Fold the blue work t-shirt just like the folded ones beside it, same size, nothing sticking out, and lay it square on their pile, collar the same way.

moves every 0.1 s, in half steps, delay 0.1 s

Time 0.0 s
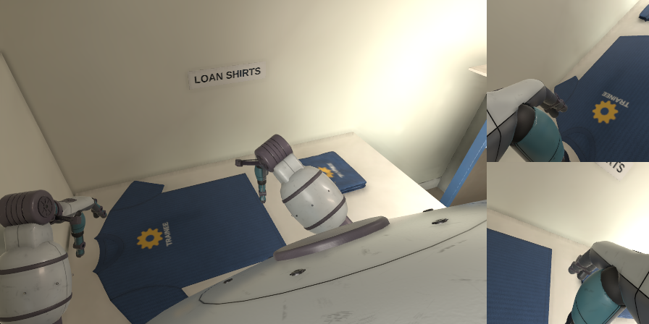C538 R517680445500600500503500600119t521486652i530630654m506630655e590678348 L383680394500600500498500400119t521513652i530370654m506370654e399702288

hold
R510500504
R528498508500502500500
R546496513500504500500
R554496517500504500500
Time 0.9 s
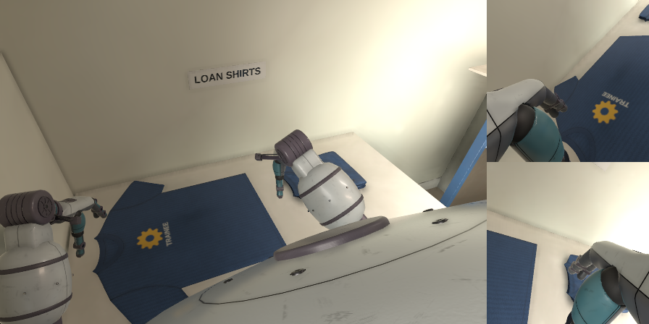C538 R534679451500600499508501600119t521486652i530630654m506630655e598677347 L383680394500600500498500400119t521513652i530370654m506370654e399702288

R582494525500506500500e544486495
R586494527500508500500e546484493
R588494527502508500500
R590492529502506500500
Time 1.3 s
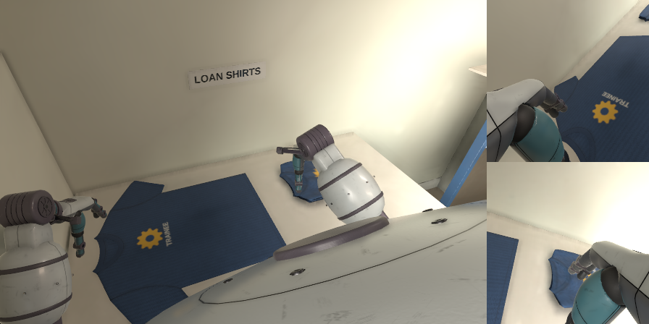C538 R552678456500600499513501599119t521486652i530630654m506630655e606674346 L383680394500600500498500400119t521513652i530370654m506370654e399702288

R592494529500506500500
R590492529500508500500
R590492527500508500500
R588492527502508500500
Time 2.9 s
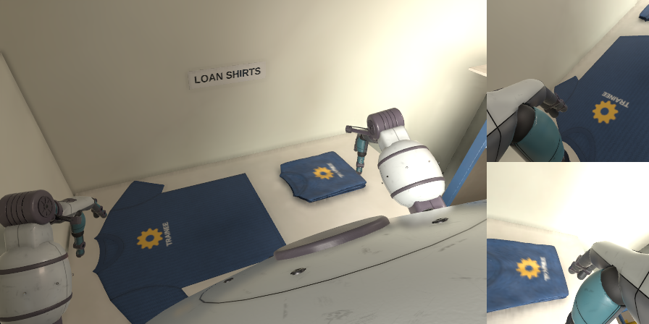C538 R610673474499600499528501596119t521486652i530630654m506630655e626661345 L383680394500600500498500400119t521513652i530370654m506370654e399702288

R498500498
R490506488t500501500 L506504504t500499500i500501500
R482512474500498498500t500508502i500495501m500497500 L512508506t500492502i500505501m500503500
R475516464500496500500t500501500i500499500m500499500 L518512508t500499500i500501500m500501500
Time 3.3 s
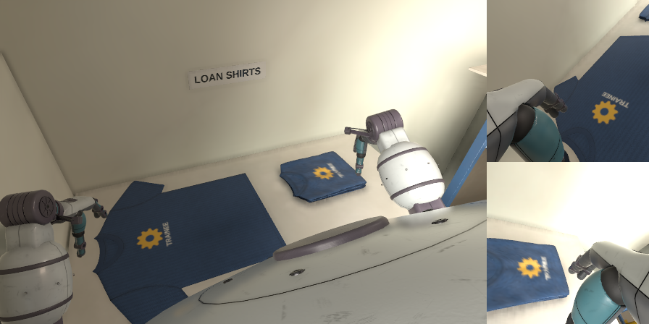C538 R608674472500600500528500596119t521487652i530629654m506630655e626662344 L383680394500600500498500400119t521513652i530372654m506370654e399702288

R471514460500494500500t500502501i500497501m500496500 L520512510t500498501i500502501m500504500
R467518456500494500500t500503500i500496500m500495500 L522514512t500497500i500504500m500505500
R463520455500494500500t500506501i500493501 L522514512t500494500i500507500
R461524449498494500500t500506500i500496500m500495500 L526516514t500494500i500504500m500505500
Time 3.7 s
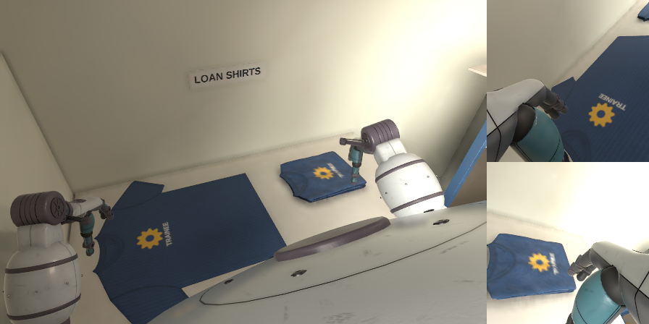C538 R602678463501600501524499597111t521492653i530623655m506625654e628668338 L388683397500600500498500400111t522508653i530377655m506375654e401703288

R459522445498494502500t500505500i500496500m500495500 L528518514t500496500i500504500m500505500
R457526443500494502500t500504500m500495500 L528518514t500497500i500504500m500505500
R455526441500492500500t500504500i500496500m500495500e511528464 L530518514t500496500i500505500m500505500
R453526437498492500500t500504500i500497500m500495500e511526464 L530520516t500496500i500504500m500505500
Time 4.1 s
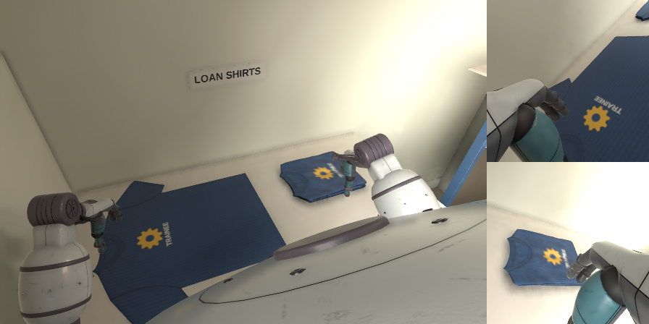C538 R594682452500600501520499598101t522498653i530618655m506620654e630675330 L393687399500600500498500400101t522503653i530382655m506380654e404705288

R453526437498492500500t500504500i500497500m500495500e507526464 L532520516t500493501i500503500m500502500
R451530437498492500500t500504500i500497500m500495500e505528464 L532520516t500481501i500512501m500506500
R451528437498492502500t500504500i500497500m500495500e503526466 L530520516t500497500i500502500m500503500
R453528437498494502500t500504500i500497500m500495500 L530522516t500499499i500503500m500505500
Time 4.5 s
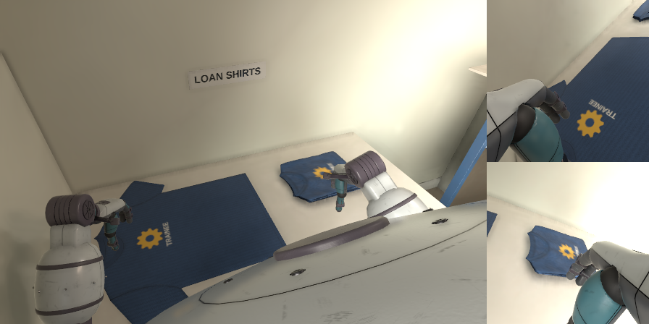C538 R582689437501600501514499599090t522503653i530614655m506613654e632681322 L401691403500600500498500400081t522489654i530391655m506386654e408707289

R455524439498494500500t500504500i500497500m500495500 L530518516t500501499i500500499m500502500
R455526441498492500500t500504500i500497500m500495500 L530518516t500486500i500510500m500506500
R457524445498492500500t500504500i500495500m500495500 L526518516t500499500i500501500m500502500
R459524449498494500500t500504500i500497500m500496500 L526518514t500499500i500502500m500505500
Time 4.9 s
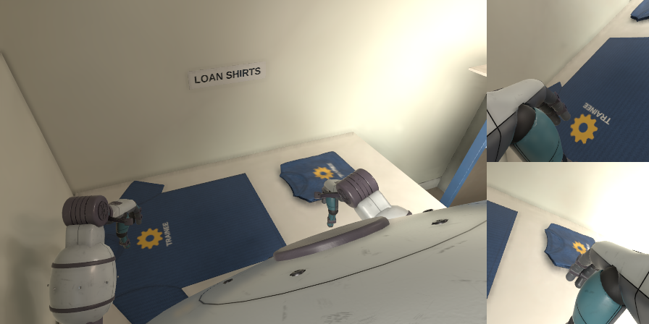C538 R573694424501600501509499600080t522508653i530610655m506607654e633687314 L407696406500600500498500400071t522485654i530396655m506391654e411708290

R461522453500494500500t500504500i500496500m500495500 L524516512t500502500i500502500m500505500
R465520455500494500500t500504500i500496500 L522514510t500498500
R469518458498496502500t500504500i500495500m500495500 L520512510t500496500i500505500m500505500
R473514464498496502500t500504500m500496500 L518510510i500505500m500505500
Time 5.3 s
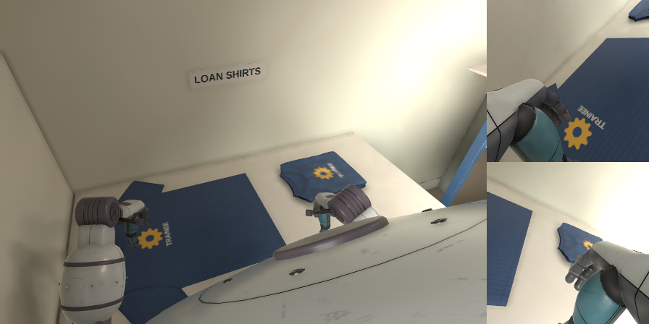C538 R565698414501600501504499600071t522512653i530605655m506602654e632691308 L412699409500600500498500400069t522486653i530398655m506396654e415710291

R478514470498496500500t500504500i500496500 L514510508t500497500m500505500
R488508482i500496500 L510506504t500491499i500506499
Rt499500500i500500499 Lt499500500i500501500m500501500
R500500500t500509499i500495499m500497499 Lt500501500i500499500
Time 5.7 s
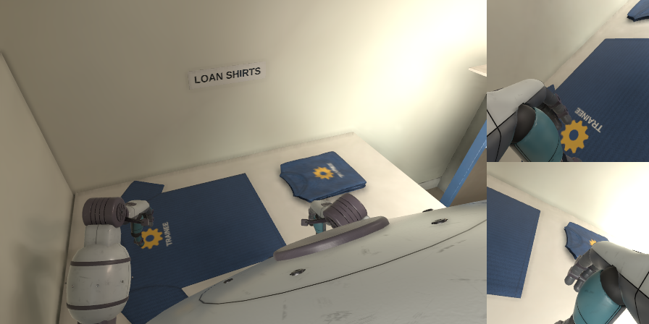C538 R561701408501600501503499600063t522516653i529600655m506599655e632693305 L415701410500600500498500400057t522480653i530404654m506401655e416710291

Rt500501500i500499500m499500500 Lt500503500
Rt500504500i500496500m500499500 B500500501
Rt500497500i500500501m500501500 B503496509
Rm500501500 B509490524
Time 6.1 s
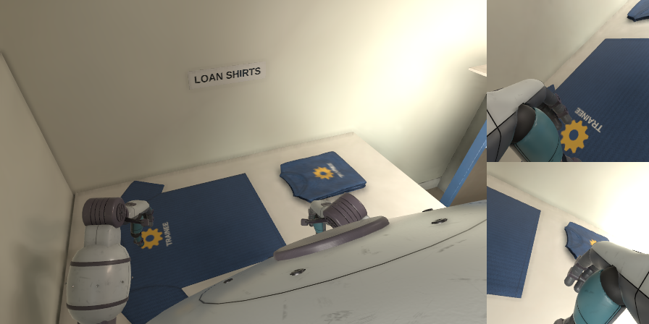C538 R560701409501600500502500600057t521520653i529598654m506597654e632693305 L414701410500600500498500400060t521482653i530402655m506401655e416710291

Ri500501500 B516483541
B521477554
B525473563
B527472568
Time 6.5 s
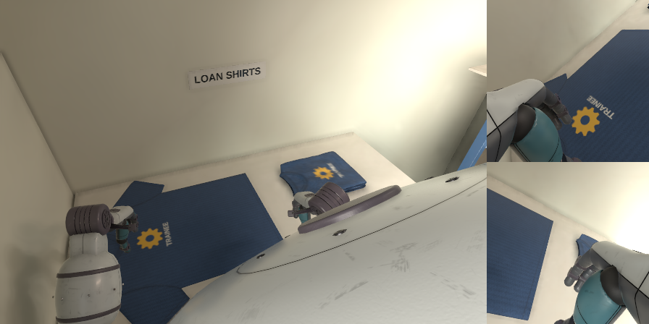C538 R547701420501600501489499599060t521518653i529598655m506598654e631693323 L402700403500600500511500401060t521482653i530402655m506401655e419710286

B526473567
B523476560
B519480549
L498500498 B513486535
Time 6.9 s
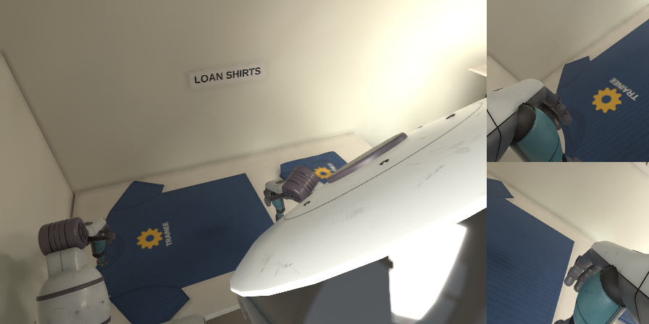C538 R526701435501600500470500596060t521518653i529598655m506598654e626693356 L387701390500600500530500405060t521482653i530402655m506401655e426710278

B507492519
hold
hold
hold
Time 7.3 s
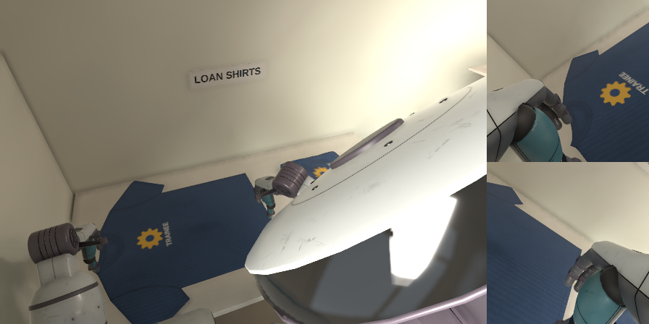C538 R520701438501600500466500594060t521518653i529598655m506598654e623693367 L383701386500600500535500406060t521482653i530402655m506401655e428710275

hold
hold
hold
hold
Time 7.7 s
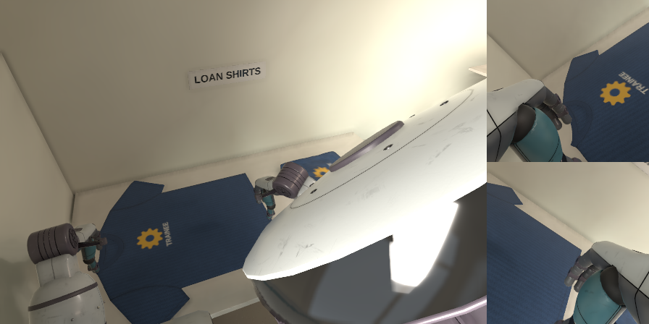C538 R520701437500600501466500594060t521518653i529598655m506598654e623693367 L383701386500600500535500406060t521482653i530402655m506401655e428710275

hold
R502514500 L500514500
R506532502 L500532502
R510546502 L500546504502500500500
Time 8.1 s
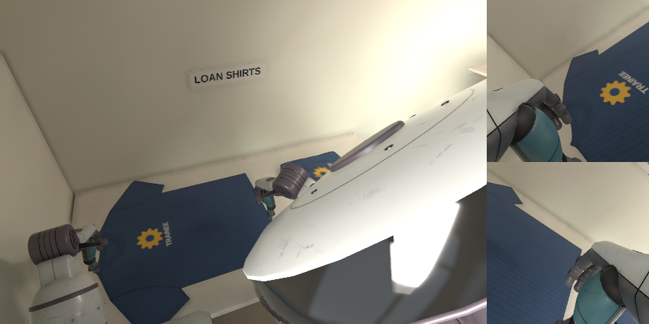C538 R520701438500600501466500594060t521518653i529598655m506598654e624693366 L383701386500600500535500406060t521482653i530402655m506401655e428710275

R510548504502500502500 L498548506
R510556504 L498556506
R512562504502500502500 L498562506502500502500
R512564504 L498564504
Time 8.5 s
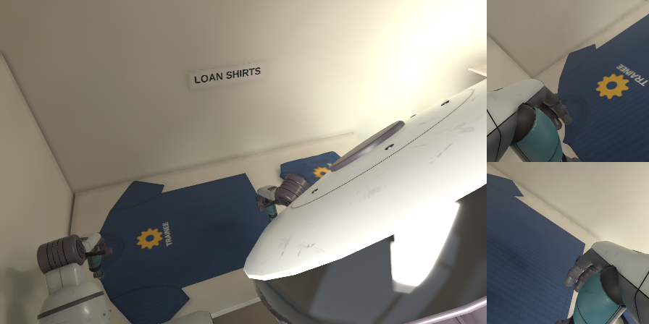C538 R522714438500600501466499594060t521518653i529598655m506598654e627696361 L382714387500600501534501406060t521482653i530402655m506401655e432713271

R512562504 L500564504
R512558502504500500500 L500558506504500500500e526512488
R512554504 L500554504e526510490
R510548502502502502500 L500546504502500502500e518508490
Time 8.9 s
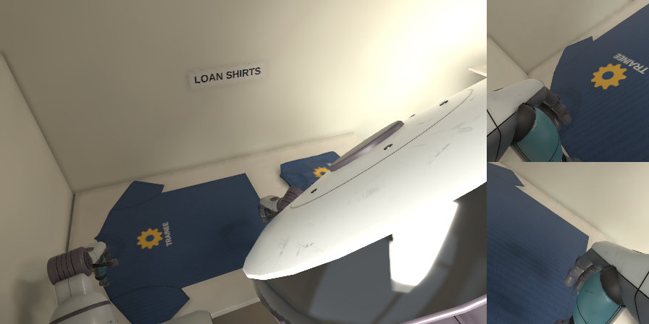C538 R525727439500600503466497594060t521518653i529598655m506598654e630698355 L382727388500600503534502406060t521482653i530402655m506401655e437715268

R506536502 L498534504e512504494
R504524500 L500522502
L500506500
hold
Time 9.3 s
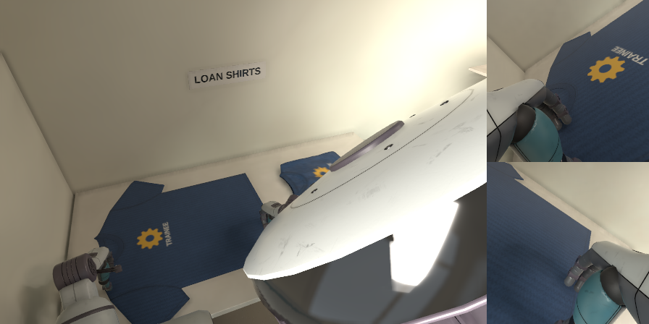C538 R526733440499600503466496594060t521518653i529598655m506598654e631699351 L382733389499600503534503406060t521482653i530402655m506401655e440716267

hold
hold
R500502500 L500504500
R500506500 L500506500
R500508500 L500508500
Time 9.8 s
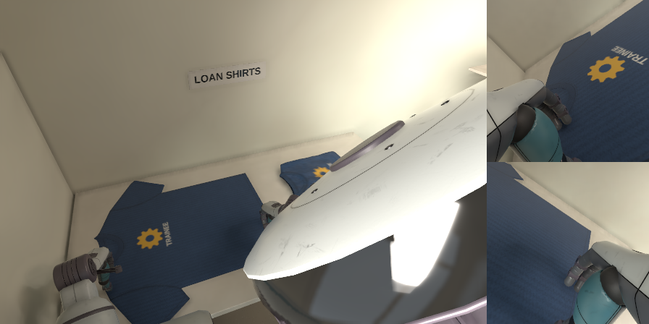C538 R526734440499600503466496594060t521518653i529598655m506598654e631699351 L382734389499600503534503406060t521482653i530402655m506401655e440716266

R500506500 L500506500
R500506500 L500506500
R500508500 L500506500
R500508500 L500508500
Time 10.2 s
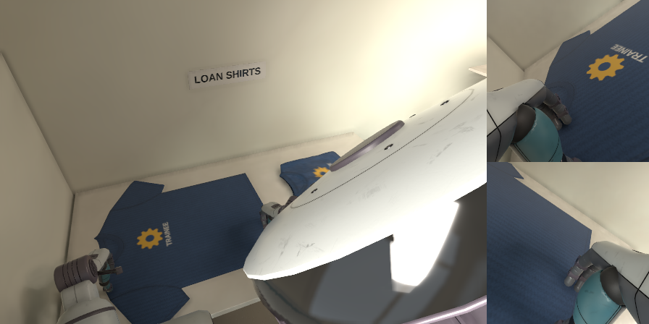C538 R526735440499600503466497594060t521518653i529598655m506598654e631700351 L382735389499600503534503406060t521482653i530402655m506401655e440716266

R500506500 L500506502
R498506500 L500508502
R498506500
R500508500 L500506500
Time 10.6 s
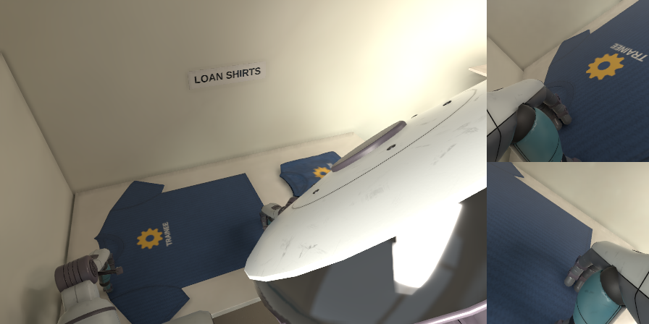C538 R526737439499600503467497594060t521518653i529598655m506598654e631700350 L382736389499600503534503406061t521482653i530402655m506401655e440716266

hold
hold
Rt500499501 Lt500500501
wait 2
R498506502 Lt500501500
Rt500498500
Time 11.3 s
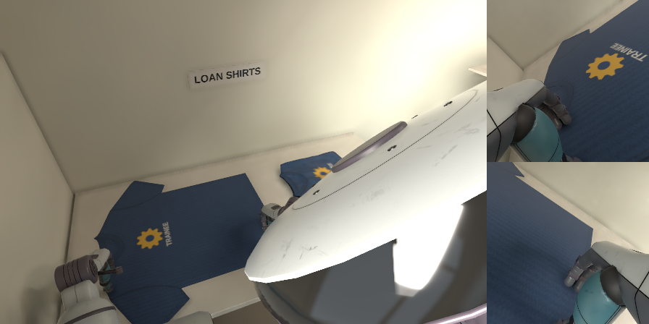C538 R526737439499600503467497594059t521519653i529598655m506598654e631700351 L382736389499600502534503406060t521482654i530402655m506401655e440716267

hold
R500506500
hold
R500506500500500500500
Rt501498500 L498506500500502498500
R498506502498500500500 L498506502498502498500
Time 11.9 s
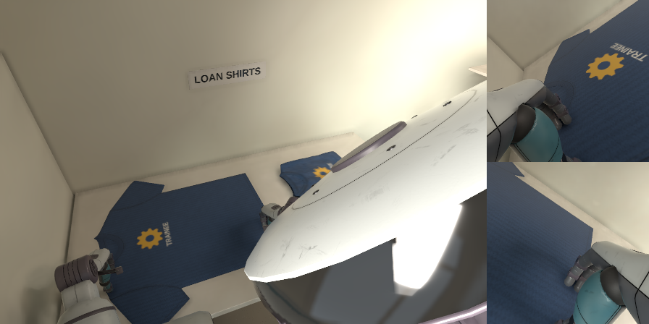C538 R526737439499600502467498594060t521518653i529598655m506598654e631700351 L382736389499600502534503406060t521482653i530402655m506401655e440716267

R498504502498500498500 L500506502496500500500
R500504500498500498500 Lt500501500
R500506500498500500500 L500506500498500498500m499500500
R500506500498500500500 L500506500498500498500
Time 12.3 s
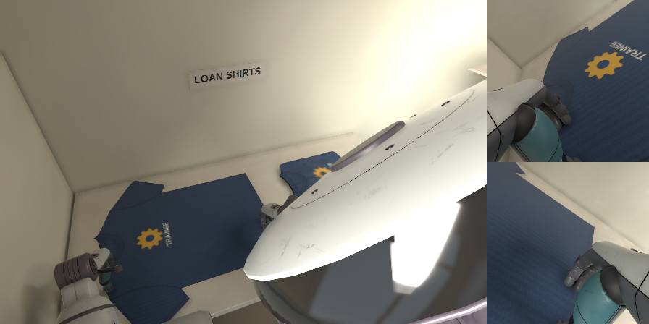C538 R526737440500600500466500594060t521517653i529598655m506598654e630700352 L382736389499600500534500406060t521482653i530402655m506401654e439716267

hold
Ri501499500 Lm500501500
Li501500500
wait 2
Rt500501500 L500508500t500499500
R500508500t500510499i500494500m500497500 Lt500490499i500506500m500503500
Rt501523497i499486498m500493499 Lt501477497i500514498m500507499
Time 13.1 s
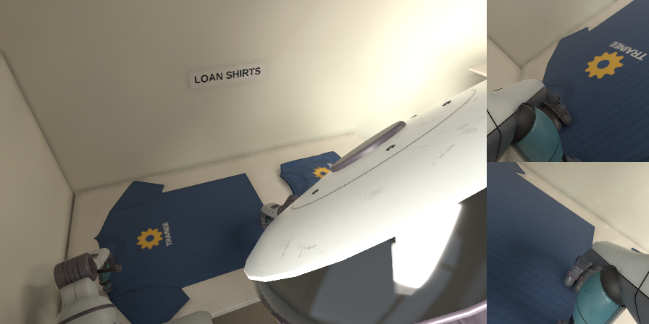C538 R526737440500600500466500594060t522517653i530598654m506598654e630700352 L382736389500600500534500406060t522483653i530402654m506402654e439716268

Rt503536492i499477496m500488498 Lt502465492i499523496m500512498
R498506500500500500500t503535490i499476494m500486497 L500506500500500500500t503466490i499525494m500514497
Rt502520494i500484496m500488498 Lt502480494i500516496m500511498
R500504500t500503500i500494499m500492500 L500504500t500497501i500506500m500507500
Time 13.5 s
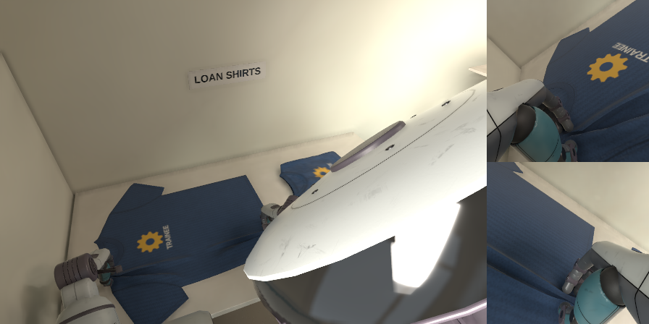C538 R526738440500600500466500594012t524550647i529577651m506587652e630700352 L382737389500600500534500406012t523451647i529423651m506414652e439716267

Rt499494504i500499502m500497502 L500504500t499507504i500500502m500503501
R500506500t498490505i500502502m500500502 L500506500t498511505i500497503m500501502
Rt498490504m500500502 Lm500501502
Rt498493503i500502501m500500501 L500508500t499507503
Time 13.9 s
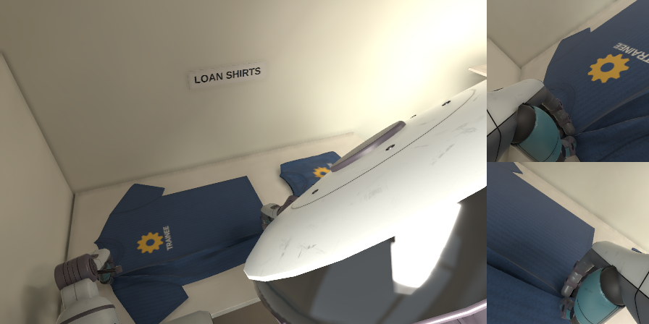C538 R526738440500600500466500594007t523549649i529574652m506579652e630700352 L382737389500600500534501406008t523452649i529426652m506420652e439716267

Rt499494502i500502501m500500501 Lt499504502m500501501
R500510500t499494502i500503502m500501501 Lt500504501i500497501m500499501
Rt499489502i501507501m500505501 Lt500509501i500492501m500495501
R500508498t499484502i501512501m500510501 Lt499515501i500487501m500490501
Rt499483502i500513501m500511501 L500508500t499515501i500486501m500489501
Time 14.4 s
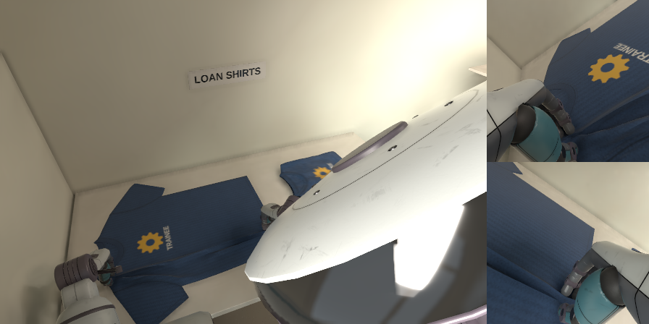C538 R526737440500600500466500594015t522542651i529577654m506580653e630700352 L382737389500600501534501406017t522459652i530423653m506421653e439716267

R500508500t500484501i500511501m500509501 Lt499514501i500488501m500490501
Rt500487501i500508501m500507501 L500508502t500511501i500491501m500492501
R500508502t500489501 Lt500508501i501493501
R500506502t500492501m500504501 L500506502m500495502
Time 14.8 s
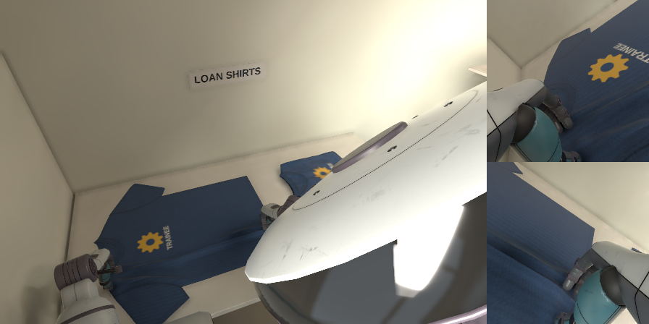C538 R526737439500600500466500594043t521527653i530590654m506590654e630700352 L382736389500600501534501406043t521474653i530411654m506410654e439716267

Rt500500501i500501500m500502501 Lt500498500i500502500m500502501
Rt501514499i500493499m500497500 Lt501487498i500506499m500502500
Rt502528494i500484496m500492498 Lt502473494i499515497m500507498
Rt504539489i500476494m500488497 L500508500t504463489i500521495m500511497
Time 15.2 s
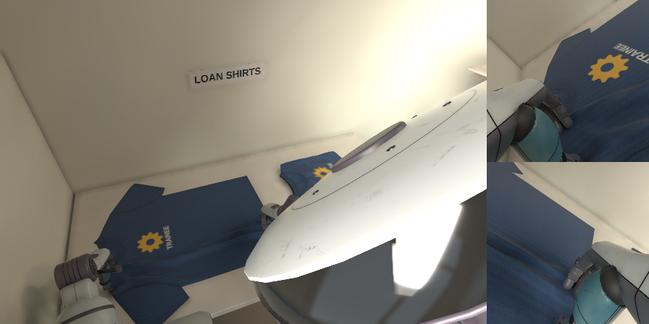C538 R526737440500600500466500594047t521524653i530591655m506592654e630700352 L382736389500600501534501406044t521474653i530410654m506410654e439716267

Rt503532489i500479494m500488497 Lt503469489i500520494m500511497
Rt501515495i500489498m500492499 Lt502483495i500512497m500508499
Rt500503500i499495500 L500504500t500496500i500506499
R500504498t499498502i499497501m500499502 L500506500t499501502i500503500m500501501
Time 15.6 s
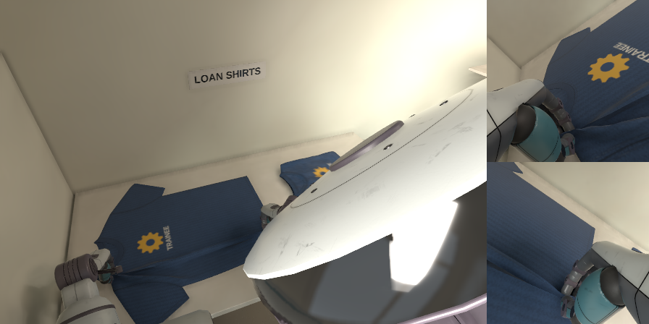C538 R526738440500600500466500594002t524554647i530574651m506578651e630700352 L382737389500600500534500406002t524446646i530425651m506421651e439716267

R500508500t499494503i500500501m500501502 Lt499506503i500501501m500500502
Rt499493503 Lt499508504i500499501m500499502
Rt499493503i500501501m500501501 Lt499508504
Rt499494503i500503502m500501502 L502510500t499506502i500498501
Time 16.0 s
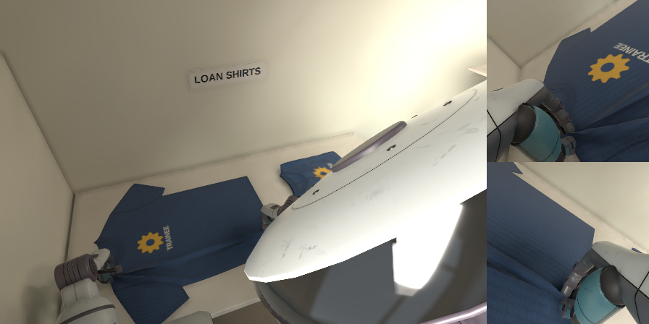C538 R526738440500600500466500594005t523550650i530573652m506577652e630700352 L382737389500600501534501406006t523450649i530426652m506422652e439716267

Rt499494502m500502502 Lt499505501i500497501
Rt499491502i500506501m500504501 L500510500t499509502i500495502m500497502
Rt499487502i500509501m500507501 Lt499512502i500492502m500495502
R500508500t499487502i500510501m500507501 L500508500t500513502i500491502m500494502
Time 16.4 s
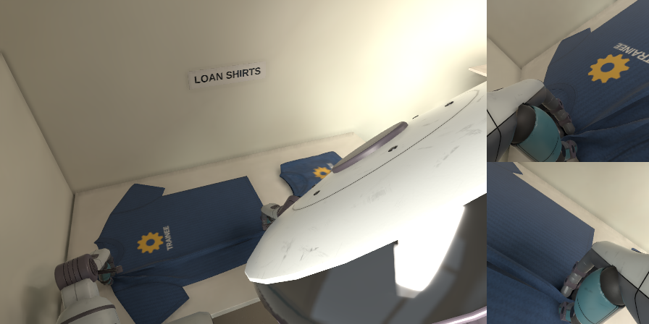C538 R526737440500600500466500594011t522545652i530575654m506577653e630700352 L382737389500600501534501406012t522456651i530425653m506422653e439716267

Rt500487501i500508501m500506501 Lt500512501i500491501m500494501
Rt500489501i500506501m500504501 Lt500510501i500493501m500494501
R500508500t500490501m500504501 L500508500i500494501
R500506500t500492501 Lt500506501i500495501m500496502
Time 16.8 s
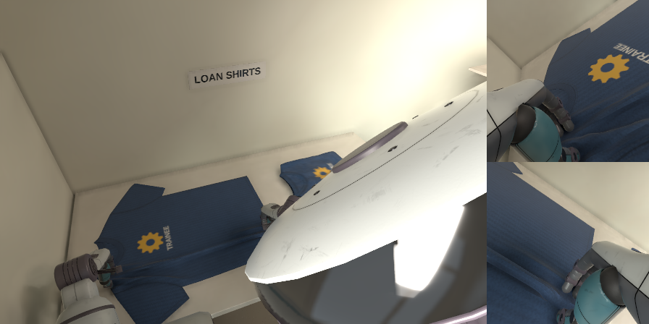C538 R526737439500600500466500594029t521534652i530584654m506584654e630700352 L382736389500600501534501406030t521467653i530417654m506417654e439716267

Rt500499501i500501500m500502501 L500508502t500499500i500498500m500498501
Rt501511499i500494499m500498500 Lt501488498i500506499m500502500
Rt502524494i500486496m500493498 L500506502t502476494i500514496m500506498
Rt504534488i500479493m500489496 Lt504466489i500521494m500510497
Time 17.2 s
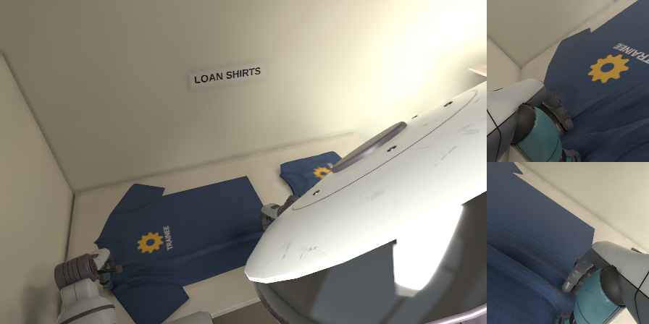C538 R526737439500600500466500594033t521531653i530584654m506585654e630700352 L382736389500600500534501406032t521468653i530416654m506416654e439716267

Rt504530488i500480493m500489496 L500506500t503470489i500519494m500510497
Rt502516494i500489497m500493499 L500504500t502482493m500507498
R500504500t501511497i500491498m500497501 L500504500t501488496i499511497m500504499
R500506500t501508498i499492498m500499501 L500506500t501493498i499508498m500503500
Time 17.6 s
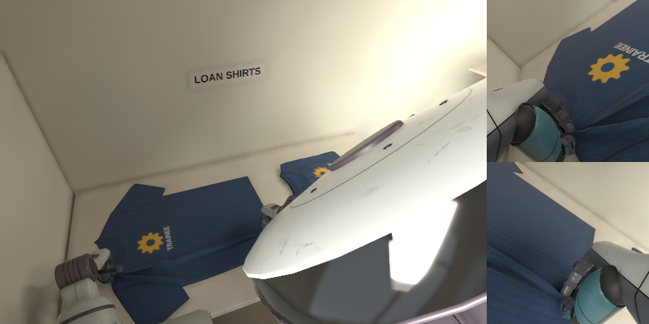C538 R526738440500600500466500594000t523552648i530572651m506574651e630700352 L382737389500600500534500406001t523447648i530427652m506424652e439716267

R500508500t500503500i499494499m500499501 L500508500t500498500i499505499m500502501
Rt499499501i500496500m500500501 Lt500501501i500503500m500501501
Rt499497502i500498501m500501502 Lt499504502i500501500m500500501
Rt499496502i500500501 Lt499505502i500500501
Rt499496501m500502501 L500510498i500499501m500499501
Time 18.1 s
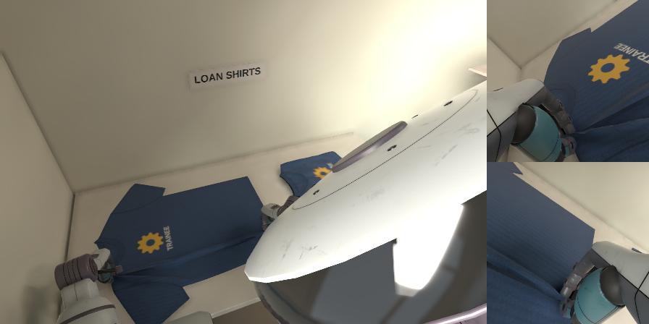C538 R526738440500600500466500594001t523550650i530571653m506573653e630700352 L382737389500600501534501406003t522450650i530428653m506425653e439716267

Rt499493502i500503501m500503501 Lt500506502i500497501m500498501
Rt499490502i500506501m500505501 Lt500508502i500495501m500497501
R500508500t499490502i500507501 L500508500t500509501i500494501m500497501
Rt500489502i500507501m500505501 Lt499509502m500497502
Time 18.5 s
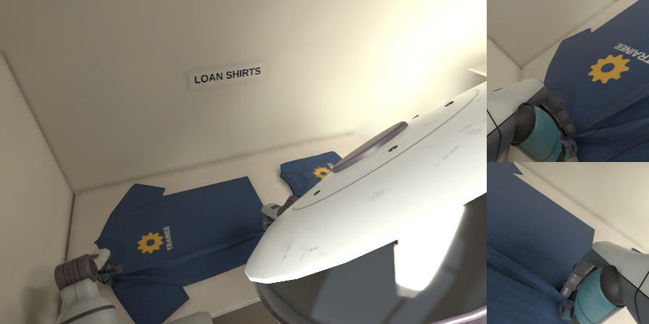C538 R526737440500600500466500594006t522547651i529572654m506574653e630700352 L382737389500600501534501406009t522455652i530427653m506424653e439716267

R500508502t500490502i501506501m500504502 Lt499508502i500495502
Rt500496501i500502500m500502501 Lt500503501i500497501
R500508500t501506499i500496499m500499500 L498508500t501494499i500503499m500501500
R500506500t501516496i500489497m500495498 Lt502485496i500509497m500504499
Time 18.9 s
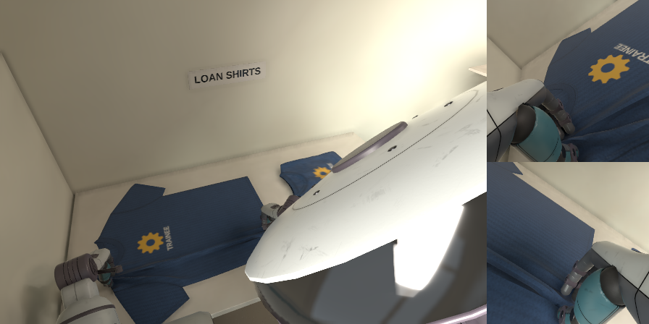C538 R526737440500600500466500594018t522539652i530578654m506578654e630700352 L382736389500600501534501406018t521461653i530423655m506423654e439716267

Rt503526492i500483495m500492497 Lt502481494i500511496m500505498
Rt503529488i500481493m500490497 L500506502t502477491i500514495m500507497
R500504500t503524489m500492497 Lt502478491i500514495m500507498
R500506500t502522490m500494498 Lt502479491m500506498
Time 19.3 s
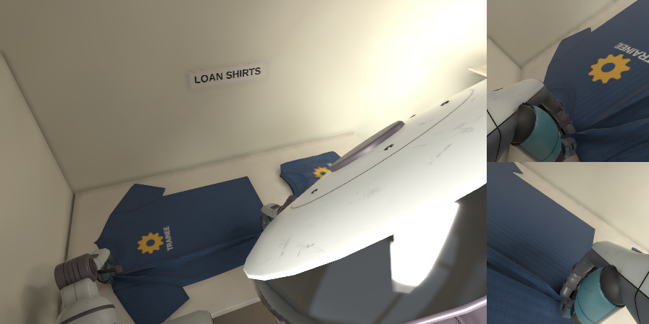C538 R526737440500600500466500594000t523551650i530571652m506572652e630700352 L382737389500600500534500406002t523450650i530429652m506427652e439716267

Rt502517493i498487495m500496499 L500506498i499514495
Rt501513496i498489497m500498500 Lt501482493i499513496
R500508500t500508498i499492498m500500501 L500508500t501486495i499510497m500504499
Rt500504499i500495499m500501501 Lt501490497i499508498m500503500
